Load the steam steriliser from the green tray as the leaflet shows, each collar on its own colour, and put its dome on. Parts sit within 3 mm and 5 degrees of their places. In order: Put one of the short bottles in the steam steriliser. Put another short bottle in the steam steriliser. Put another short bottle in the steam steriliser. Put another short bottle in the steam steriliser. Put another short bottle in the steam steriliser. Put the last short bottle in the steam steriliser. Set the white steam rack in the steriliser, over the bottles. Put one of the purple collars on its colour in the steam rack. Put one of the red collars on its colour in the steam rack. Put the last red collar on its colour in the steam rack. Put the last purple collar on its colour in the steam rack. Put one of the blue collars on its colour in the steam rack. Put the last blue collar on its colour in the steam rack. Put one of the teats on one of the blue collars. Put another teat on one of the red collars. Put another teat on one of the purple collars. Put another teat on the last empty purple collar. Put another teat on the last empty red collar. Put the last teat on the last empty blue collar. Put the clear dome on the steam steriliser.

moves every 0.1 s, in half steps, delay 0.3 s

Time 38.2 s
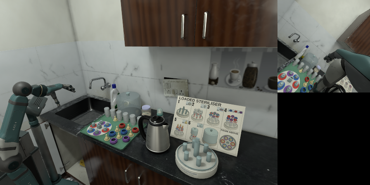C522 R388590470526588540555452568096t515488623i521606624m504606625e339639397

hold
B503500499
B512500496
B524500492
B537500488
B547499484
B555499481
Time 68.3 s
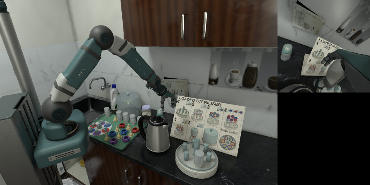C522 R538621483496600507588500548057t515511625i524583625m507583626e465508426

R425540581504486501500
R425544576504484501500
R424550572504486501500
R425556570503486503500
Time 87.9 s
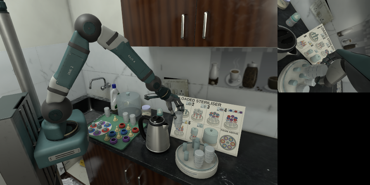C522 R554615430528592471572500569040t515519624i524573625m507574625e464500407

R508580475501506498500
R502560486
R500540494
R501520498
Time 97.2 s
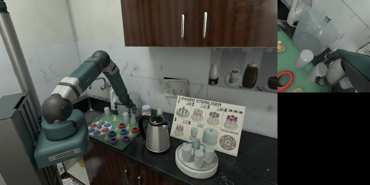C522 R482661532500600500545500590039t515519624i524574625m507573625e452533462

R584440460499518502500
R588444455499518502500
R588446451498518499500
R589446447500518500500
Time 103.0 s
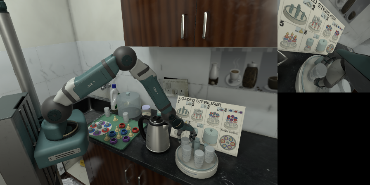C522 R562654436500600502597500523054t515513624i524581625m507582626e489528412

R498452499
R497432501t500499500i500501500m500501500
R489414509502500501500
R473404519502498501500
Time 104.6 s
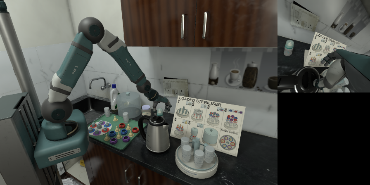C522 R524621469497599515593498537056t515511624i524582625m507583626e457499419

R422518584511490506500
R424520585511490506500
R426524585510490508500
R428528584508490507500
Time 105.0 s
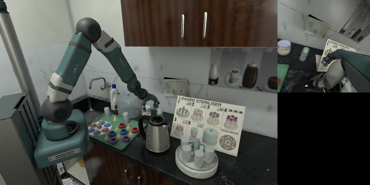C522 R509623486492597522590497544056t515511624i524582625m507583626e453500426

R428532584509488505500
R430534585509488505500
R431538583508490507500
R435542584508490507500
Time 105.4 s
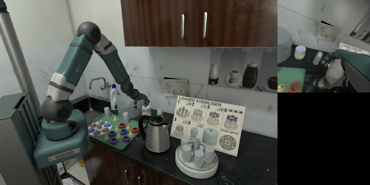C522 R496628501487596526587498550056t515511624i524582625m507583626e451505436

R438546581506490506500
R440550579506490506500
R443556578507490504500
R446560577505490504500
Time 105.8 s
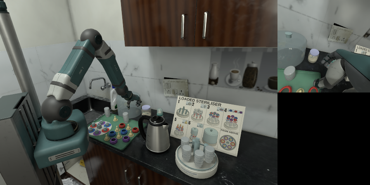C522 R482637518480593530583499556056t515511624i524582625m507583626e449513448

R455560567503490503500
R466556554502492501500
R478546535502494501500
R487532521
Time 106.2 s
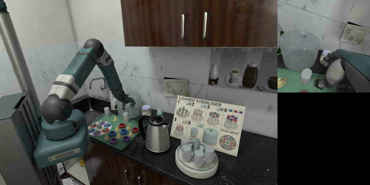C522 R469650536475592531578500563056t515511624i524582625m507583626e446526460

R495516509
hold
R500500500
hold
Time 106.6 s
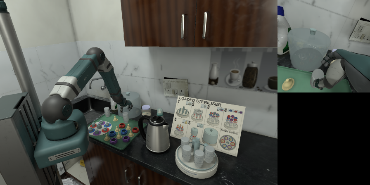C522 R466657541474591531576500565056t515511624i524582625m507583626e445533465

hold
R500508500
R498520499
R498534499
R498540499t500505500i500495500m500495500
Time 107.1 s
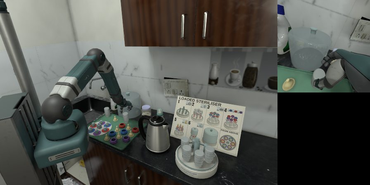C522 R466658541474591531576500565056t515511624i524582625m507583626e445534465

R500536500
R500526500t500505500i500495500m500495500
R501514498t500504500i500495500m500495500
Rt500504500i500495500m500494500
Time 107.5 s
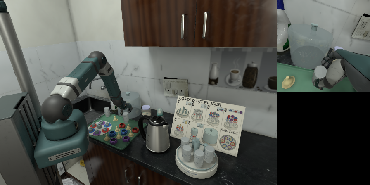C522 R466665541473591531576500565052t515513624i524580625m507580626e446540468

Rt500504500i500495500m500494500
Rt499500500i500501500m500499500
Rt500505499i499500500m500499499
Rt500509499i499498500m500497499
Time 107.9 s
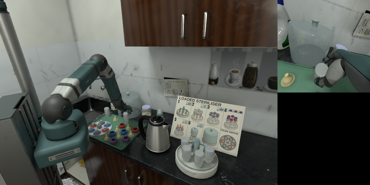C522 R466667541474591531576500565043t515517625i524574625m507575626e446541468

R500498500t501511498i499495499m499495498
R500486500m499494498
R503472499t501510498i500494499m500493498
R516456490500504500500
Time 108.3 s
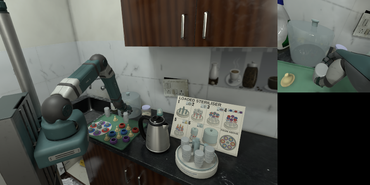C522 R466667541474591531576500565041t515518624i524574625m507575626e446541468

R534448480500506500500
R559450467500512500500
R579458456500516500500
R592464450500520500500
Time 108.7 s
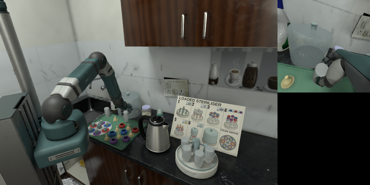C522 R468660540474591532577500564040t515518624i524573625m507574625e447534465

R595468447500520500500
R596470445500520500500
R596472445500520500500
R594474442498520499500
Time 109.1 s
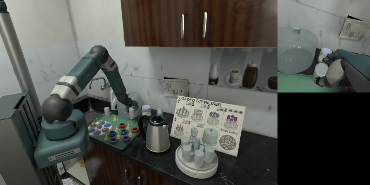C522 R484652531478591535584500554040t515518624i524573625m507574625e454527457

R595474441498520499500
R596474439500520500500
R596474439500520500500
R594476436500520500500
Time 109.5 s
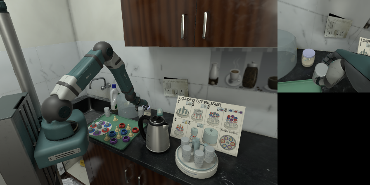C522 R504646520483591537591500541040t516518624i524573625m507574625e462523449

R593478434500520500500
R590478430500520500500
R588478430500520500500
R587480427500520500500
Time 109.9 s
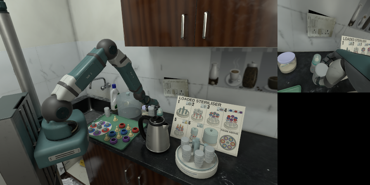C522 R523641507489591539596500527040t516518624i524573625m507574625e468521441

R585480425500520500500
R584482422498518499500
R581484419498518499500
R578486416501520498500
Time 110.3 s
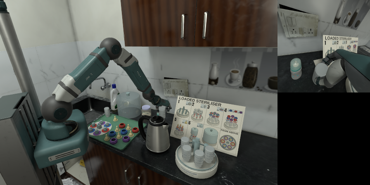C522 R542637493494591541599501512040t516518624i524573625m507574625e474520432

R575488413501520498500
R572490408500518500500
R566494406498518499500
R559500402500518500500
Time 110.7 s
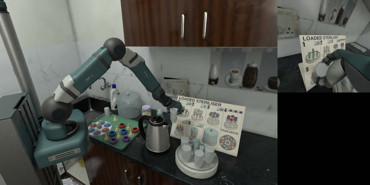C522 R558633477500591541600500499040t516518624i524573625m507574625e479520424

R552506399500520500500
R541514406500518500500
R529520419500514500500
R514524444498510499500
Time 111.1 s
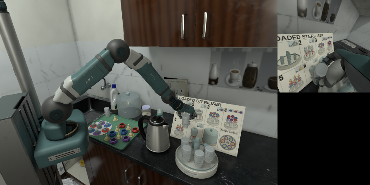C522 R572633458506591540599500485040t516518624i524573625m507574625e484522416

R507522466
R503514484
hold
hold
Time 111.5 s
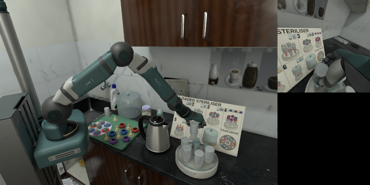C522 R577637443509591540597501476040t516518624i524573625m507574625e487524411

hold
hold
hold
hold
R502502501502502501500
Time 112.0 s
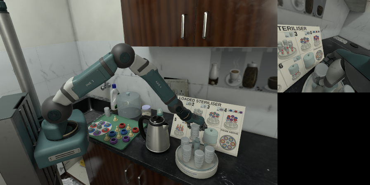C522 R577638442509592539597500476040t516518624i524573625m507574625e487525411

R503506503503504503500
R503516503
R502526501
R500534500
R500540500
R500542500
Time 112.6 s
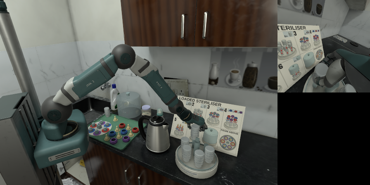C522 R578640443509591540597502474040t516518624i524573625m507574625e489527411

R500542500
R501536498
R501530498
R498524499
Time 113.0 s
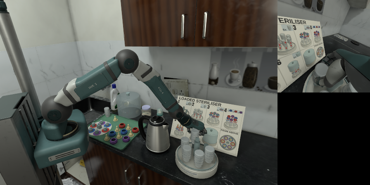C522 R578649443509591540597502474040t515518624i524573625m507574625e492533412

R500516500
R500508500
hold
hold
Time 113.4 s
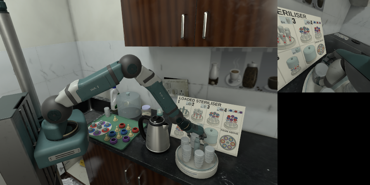C522 R578655443509591540597502474040t515518624i524573625m507574625e493537413

hold
R500500500
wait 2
Rt500505500i499497500m500497500
R500498500t500501500i500499500m500499500
Rt500498500i500502500m500502500
Rt500496500i500504500m500504500
Rt500495500i500507500m500507500
Ri500506500
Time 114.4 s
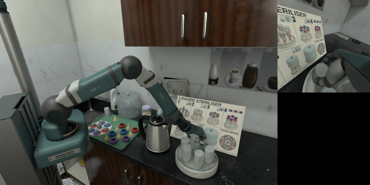C522 R578655443509591540597502474042t515517624i524573625m507574626e494537413

Rt500498500
R500496500
R500486500
R498472499
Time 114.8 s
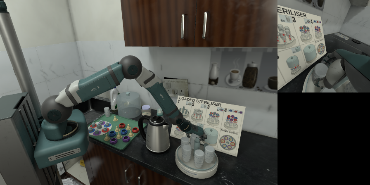C522 R578655443509591540597502474054t515512624i524581625m507581625e494537413

R497452501
R496432505t500499500i500502500m500502500
R484418518499496502500
R471410532497492501500
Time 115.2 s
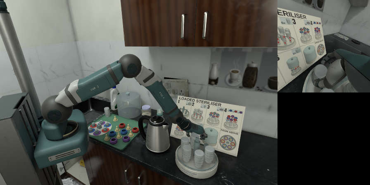C522 R577651443509591540597502474054t515512624i524581625m507581625e492533412

R453418548498486499500
R439432558496484499500
R430446566496480501500
R423460568496478501500
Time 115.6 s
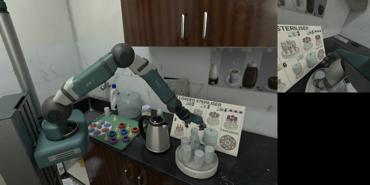C522 R573634447507591540598502478057t515511624i524583625m507583625e483519413

R416472570496478501500
R414480571494476500500
R412488570494474500500
R410494570494472500500
